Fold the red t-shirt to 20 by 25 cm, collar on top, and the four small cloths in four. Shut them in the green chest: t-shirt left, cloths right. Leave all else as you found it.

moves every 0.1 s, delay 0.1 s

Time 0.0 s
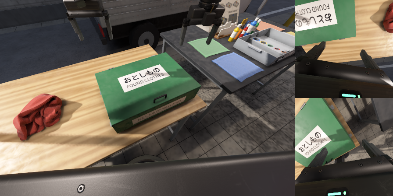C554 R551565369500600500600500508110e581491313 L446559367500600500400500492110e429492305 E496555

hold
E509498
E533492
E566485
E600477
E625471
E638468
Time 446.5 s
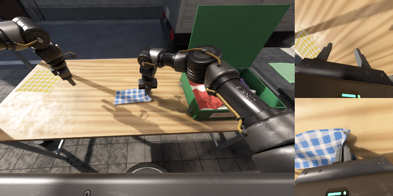C552 R498645369496600505599503514003e546557329 L386613372483595525557530423071e370534303 E500552

hold
R499497500
R498493500500500501500
R497487499501500501500
R496482499502500502500
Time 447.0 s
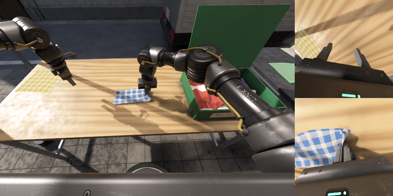C552 R498643368495600505599504514003e546556329 L386614372483595525557530423071e370534302 E500552

R494479498502500502500
R492479498502500502500
R488479498502501503500
R486479498502501504500
R483481497502500505500
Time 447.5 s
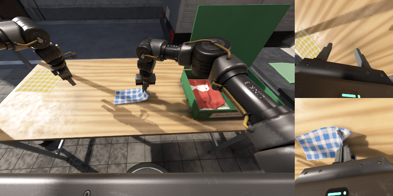C552 R493632368491599509599508513003e549551329 L386613372483595525557530423071e370534302 E500552

R482484497502500505500
R480487497503500505500
R479490497503500505500
R478494497502500505500
R478496497501501504500
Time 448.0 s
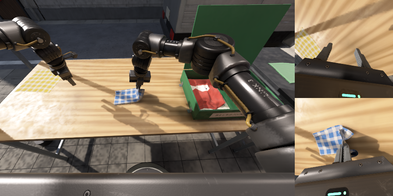C552 R483625366483598514598515514003e548548329 L386614372483595525557530423071e370534303 E500552

R478497497501501504500e487498497
R480498497502500503500
R485499498502500502500
R489499498501500502500
R495500499
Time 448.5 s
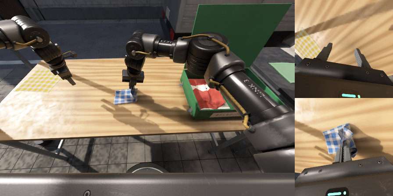C552 R474624365478596516597520513003e544547328 L386613372483595525557530423071e370533302 E500552

hold
R500500500
hold
hold
hold
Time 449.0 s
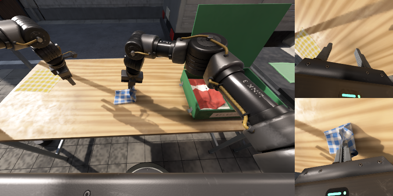C552 R473624365477596516597521513003e543547328 L386613372483595525557530423071e370533302 E500552

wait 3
R496502500500500501500
R491504499
R484507498501500502500
R480509497501501503500
R479512497501501504500
R480513497501500504500
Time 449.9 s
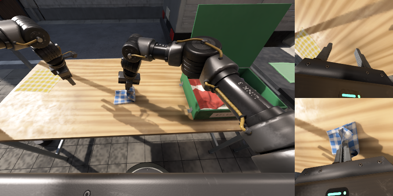C552 R467626364475595517596523513003e539550327 L386613372483595525557530423071e370533302 E500552

R481514497501500503500e487518496
R482515497
R482516497500500501500
R484517498
R489514498e488514494
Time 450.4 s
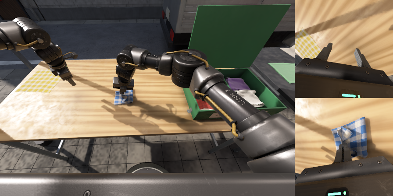C552 R457635363471594517595527513003e531559325 L385614372483595525557530423071e370534303 E500552

R493509499e492513495
R498504500
hold
hold
hold
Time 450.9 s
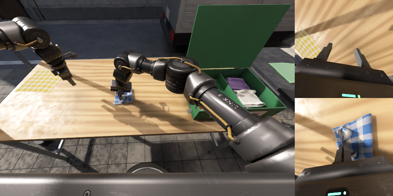C552 R454639362471594518595527513003e527563323 L386614372483595525557530423071e370534303 E500552

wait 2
R499503499500500501500
R497505499500500502523
R494504498
R491500497500500501500
R488499495500500503500
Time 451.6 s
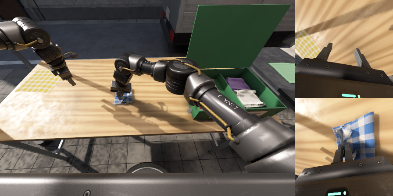C552 R453640362469593518595529513015e527564322 L386614372483595525557530423071e370534302 E500552

R487500494500500505500
R487500494500500506500
R487500493500500506500
R487499492501501505500
R487498492501501505500
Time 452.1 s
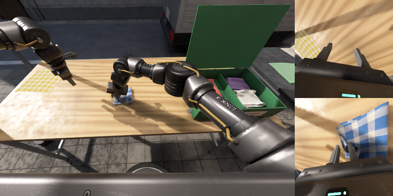C552 R446640359462591517592536513026e527567322 L385614372483595525557530423071e370534302 E500552

R491495494501500503500
R497493496
R501488498
R502485499500500499500
R503485500501500498500
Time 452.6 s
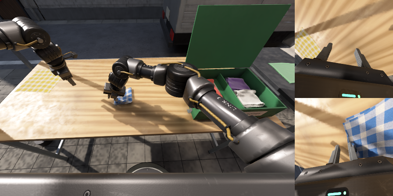C552 R443637356458589519591540513026e529567322 L386614372483595525557530423071e370534302 E500552

R503487500501500498503
R505489501501501497500
R508489502500501497500
R509489502500500497500
R511490502500500497500e502486503
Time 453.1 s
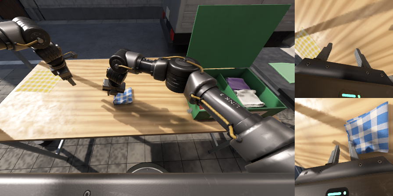C552 R445630357462590520592536513029e528562323 L386614372483595525557530423071e370534302 E500552

R511491503501500497500e503487503
R512493503501500497500
R510495502
R506497502500500499500
R503499501500500499500
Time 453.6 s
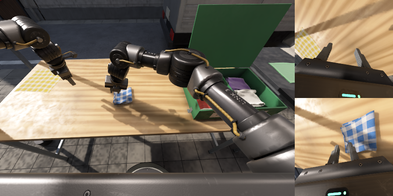C552 R450626358466592521594531513029e531557324 L386613372483595525557530423071e370533302 E500552

hold
hold
hold
hold
R507500502500500498506
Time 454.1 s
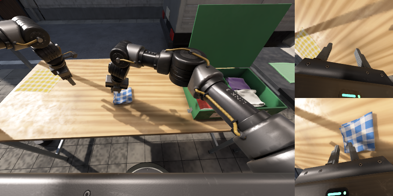C552 R451626358467592521594531513029e531556324 L386613372483595525557530423071e370533302 E500552

R514500504500500496517
R523500506500500493500
R530502508500500491517
R533506509500500489500
R533511508500500488500
